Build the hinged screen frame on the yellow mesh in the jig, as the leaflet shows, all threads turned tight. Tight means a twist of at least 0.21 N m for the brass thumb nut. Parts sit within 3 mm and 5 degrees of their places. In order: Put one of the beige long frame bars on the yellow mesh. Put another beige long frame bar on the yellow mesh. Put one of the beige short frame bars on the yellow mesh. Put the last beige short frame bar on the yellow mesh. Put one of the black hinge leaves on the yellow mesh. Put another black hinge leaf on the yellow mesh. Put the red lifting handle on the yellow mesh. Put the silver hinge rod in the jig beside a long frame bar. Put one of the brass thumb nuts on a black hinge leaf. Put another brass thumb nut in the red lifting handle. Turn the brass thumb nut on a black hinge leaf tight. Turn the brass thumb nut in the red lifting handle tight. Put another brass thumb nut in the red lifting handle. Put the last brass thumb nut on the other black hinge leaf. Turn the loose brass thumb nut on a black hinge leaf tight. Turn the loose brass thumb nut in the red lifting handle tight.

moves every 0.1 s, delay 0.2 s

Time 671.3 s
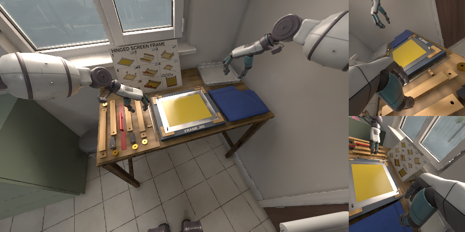C554 R580602396500600500418500557050t522523653i530593655m506593654e657536286 L449641366500600500404500471043t521474653i530410655m506411654e360531288 E492554

L499513499
L499518499
L500519500e505507506
L500518500e506503507
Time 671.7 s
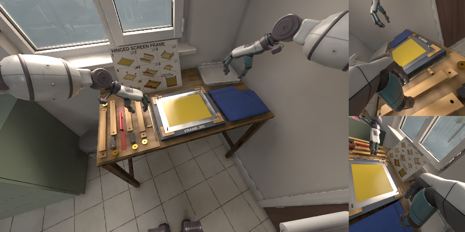C554 R580602396500600500418500557050t522523653i530593655m506593654e657536286 L449643365500600500404500471043t521474653i530410655m506411654e360533288 E492554

L500513500e506500507
L500507500e503500503
Le502500502
hold
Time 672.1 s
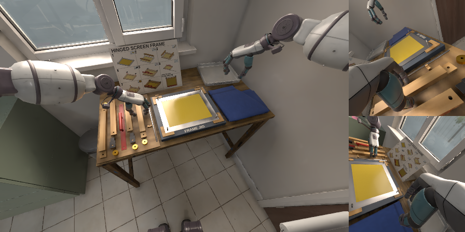C554 R580602396500600500418500557050t522523653i530593655m506593654e657536286 L449650365500600499404500471043t521474653i530410655m506411654e362535290 E492554

Lt500498500i500503500m500502500
Lt500495500i500506500m500505500
Lt500495500i500506500
Lt500495500i500506500m500505500
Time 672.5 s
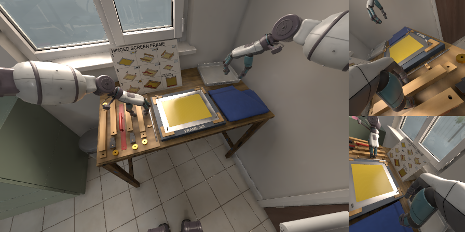C554 R580602396500600500418500557050t522523653i530593655m506593654e657536286 L449651365500600500404500471041t522473653i530412655m506412654e362535291 E492554

Lt500495500i500506500m500505500
Lt500500499i500506500m500505500
Lt500501500i500506500m500505500
Li500501500m500505500
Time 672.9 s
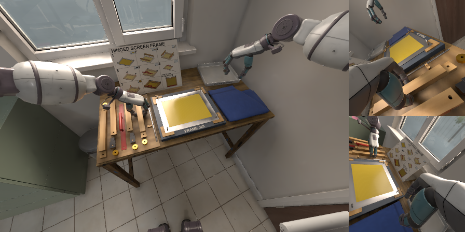C554 R580602396500600500418500557050t522523653i530593655m506593654e657536286 L449651365500600500404500471030t522468654i530418655m506417654e362535291 E492554

Lm500505500
L500500500t500493498i500506498m500501499
Lt501481495i500514496m500504497
Lt503470491i500520493m500508496
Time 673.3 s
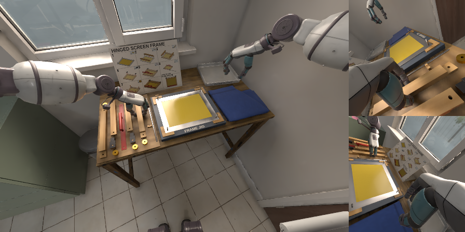C554 R580602396500600500418500557050t522523653i530593655m506593654e657536286 L449651365500600500404500471028t521470654i530421655m506422655e362535291 E492554

Lt503468490i499521492m500510496
Li499521492
hold
hold
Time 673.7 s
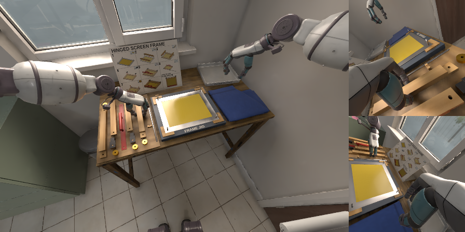C554 R580602396500600500418500557050t522523653i530593655m506593654e657536286 L449651365500600500404500471024t521467653i529423655m506422654e362535291 E492554

L500488500m501510496
L500475500
L500462500500499500500
L499456497500497500500
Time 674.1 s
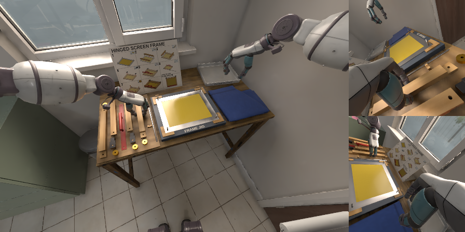C554 R580602396500600500418500557050t522523653i530593655m506593654e657536286 L449650365500600499404500471024t521467653i530423655m506422654e362534290 E492554

L496451493500495500500
L493449488500493500500
L489452482499493500500
L486454477499493500500
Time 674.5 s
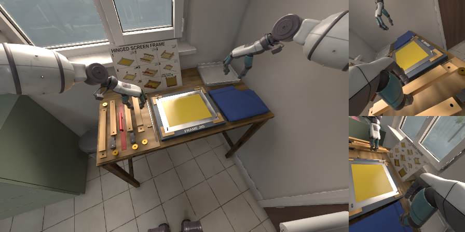C554 R580602396500600500418500557050t522523653i530593655m506593654e657536286 L448632364500600500405500467024t521467653i530423655m506422654e359522286 E492554

L483460471499493500500
L480463467500493500500
L478468463500493500500
L477471461499493500500e481482449
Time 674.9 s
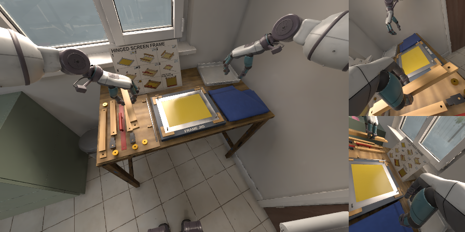C554 R580602396500600500418500557050t522523653i530593655m506593654e657536286 L443613355500600500410500457024t521467653i530423655m506422654e352508272 E492554

L476475459499493500500e481488445
L475477458499493501500e479498440
L474481457499493501500e478511436
L474483458499493500500
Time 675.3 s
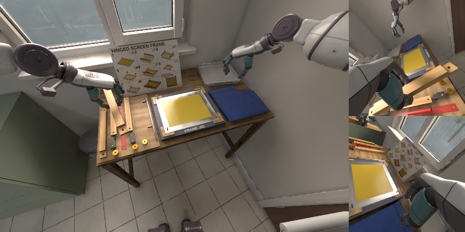C554 R580602396500600500418500557050t522523653i530593655m506593654e657536286 L434601339501600501415501448024t521467653i530423655m506422654e343500249 E492554

L476487462499493500500
L480489469499495501500
L489495482499497501500
L496499494
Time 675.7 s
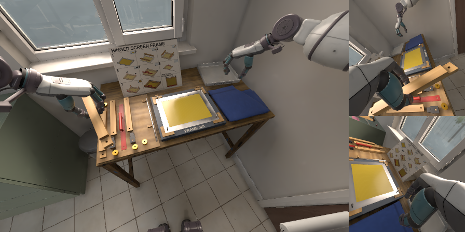C554 R580602396500600500418500557050t522523653i530593655m506593654e657536286 L424593322501600501420501439024t521467653i530423655m506422654e334510222 E492554

hold
hold
hold
hold
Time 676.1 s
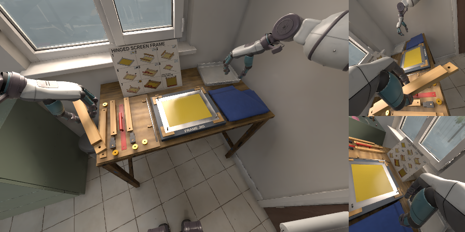C554 R580602396500600500418500557050t522523653i530593655m506593654e657536286 L421592317500600501422501437024t521467653i530423655m506422654e332517214 E492554

L499500499
L499500499
hold
Lt505469490
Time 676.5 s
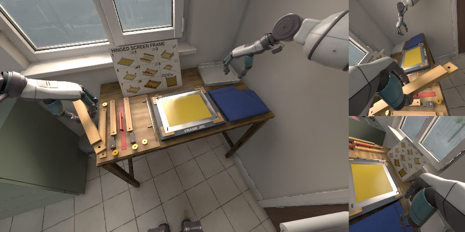C554 R580601396500600500418500557050t522523653i530593655m506593654e658536286 L421592317500600500422500437024t521467653i530423655m506422654e332517214 E492554

hold
hold
hold
hold
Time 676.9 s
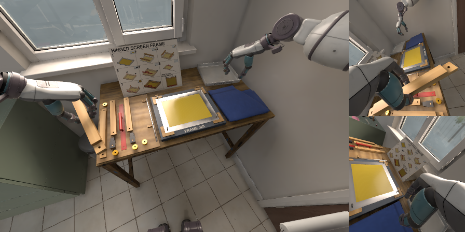C554 R580602396500600500418500557050t522523653i530593655m506593654e657536286 L421592317500600500422500437024t522467653i530423655m506423654e332517214 E492554

L499500500
L498500500500499500500
L496500500500498500500
L496500500500498500500
L495501500500498500500e500503497
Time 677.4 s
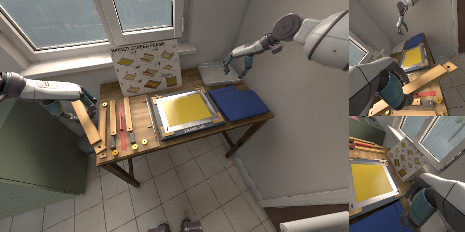C554 R580602396500600500418500557050t522523653i530593655m506593654e657536286 L420592317500600500423500436024t522467653i530423655m506423654e332518213 E492554

L494501500500497500500e500501495
L494501500500496500500e499504493
L494502500500496500500e499507494
L493502499500496500500e499507492
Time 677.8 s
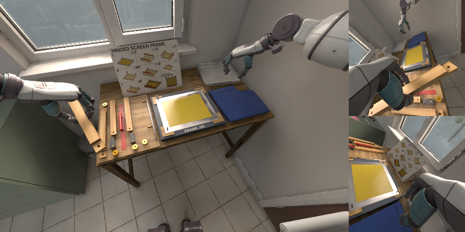C554 R580602396500600500418500557050t522523653i530593655m506593654e657536286 L418593317500600500425500434024t522467653i530423655m506423654e331519212 E492554

L492503499500496500500
L492503500500496501500
L492503501500495501500e499510494
L492503500500494500500e500509492
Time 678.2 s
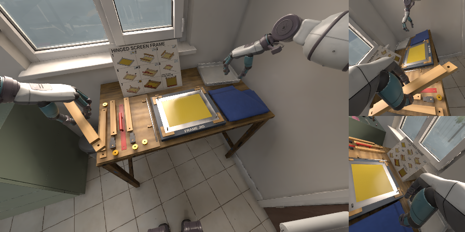C554 R580602396500600500418500557050t522523653i530593655m506593654e657536286 L415594317501600500429500429024t522467653i530423655m506423654e331523208 E492554

L493503500500494500500
L493504500500494500500
L493505501500494500500e500516494
L494506501500494500500e500513496
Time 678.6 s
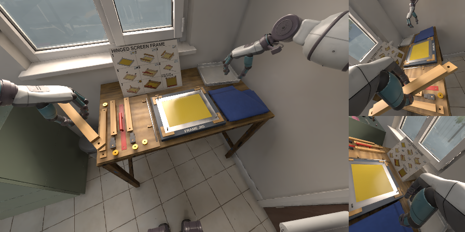C554 R580602396500600500418500557050t522523653i530593655m506593654e657536286 L411596317500600500436500423024t522467653i530423655m506423654e330529205 E492554

L494506502500494501500e500509498
L495509502500493500500e500510499
L497506502500494500500e500519496
Re500502500 L499503502e501531498
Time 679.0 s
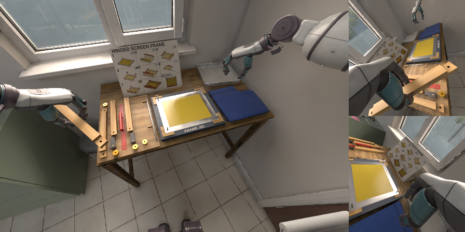C554 R580603396500600500418500557050t522523653i530593655m506593654e657536286 L409599318500600500442500418024t522467653i530423655m506423654e330533204 E492554

L501504502500497500500
L501503505501496500500e501521502
L502507504500495500500e501517503
L504509505500494501500e501520505
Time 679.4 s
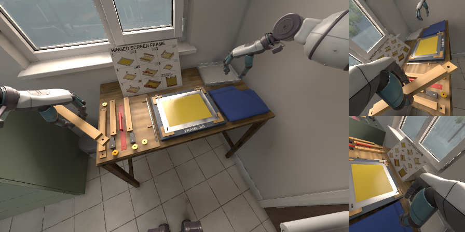C554 R580601396500600500418500557050t522523653i530593655m506593654e658536286 L409600319500600500448500414024t522467653i530423655m506423654e331544203 E492554

L506509506500494501500e502522509
L507507508500495500500e502521511
L508507508500496500500e503521512
L510508509500496500500e503521514
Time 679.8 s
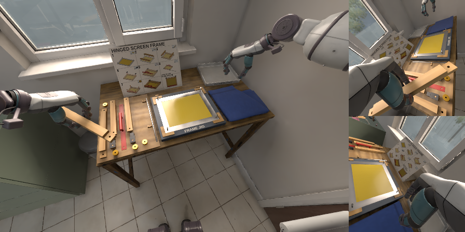C554 R580602396500600500418500557050t522523653i530593655m506593654e657536286 L411604322500600500455500410024t522467653i530423655m506423654e331553206 E492554

L512506510500496500500e503520516
L514508510500496500500e504520519
L516506511500496500500e505519521
L517505512500497500500e505516522
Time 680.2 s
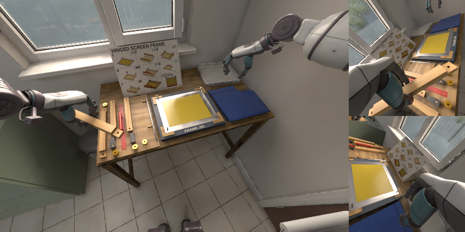C554 R580602396500600500418500557050t522523653i530593655m506593654e657536286 L415607325500600500460500408024t522467653i530423655m506423654e333559211 E492554

L518504513500497500500e505514524
L520504513e506513526
L521504513500498500500e506512527
L522502514501498500500e507509528
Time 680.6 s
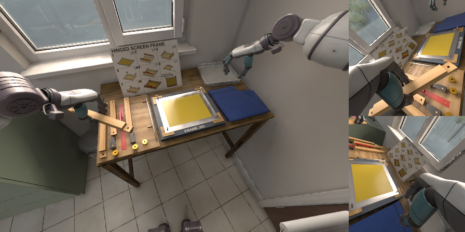C554 R580602396500600500418500557050t522523653i530593655m506593654e657536286 L423610331500600499465499406024t522467653i530423655m506423654e335568223 E492554

L523501514e507507529
L523500514500499500500e508505530
L524500514500498500500e508503531
L524499514e507500530
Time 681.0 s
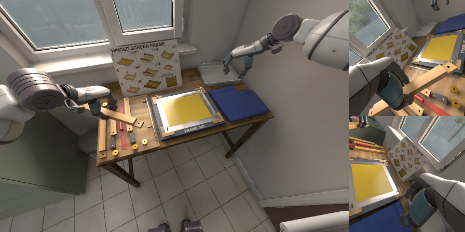C554 R580602396500600500418500557050t522523653i530593655m506593654e657536286 L432610336500600500467500406024t522467653i530423655m506423654e338571232 E492554

L524498513e508498530
R500500500 L523498512500499500500e508496529
L523497512t503469490m500509497e509494529
L522497512e509493528
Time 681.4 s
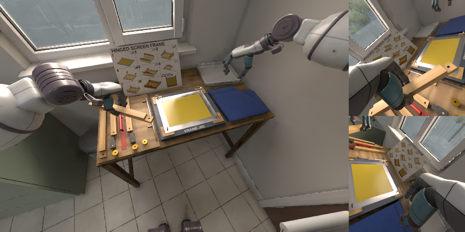C554 R580602396500600500418500557050t522523653i530593655m506593654e657536286 L443610342499600500469500405024t522467653i530423655m506423654e342571249 E492554

L521496512500499499500e508491527
L520496512e508489526
L519495511e508488524
L518495510e509487523
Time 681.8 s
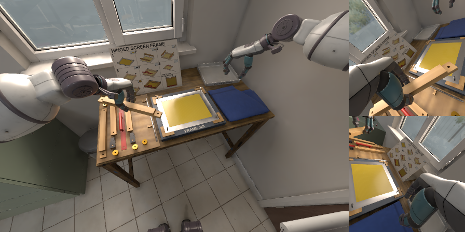C554 R580602396500600500418500557050t522523653i530593655m506593654e657536286 L451609347500600500470500405024t521467653i530423655m506422654e345568257 E492554

L516496510500499500500e508486521
L515496509e508485520
L514495509500499500500e507485518
L513496508500499500500e507486517
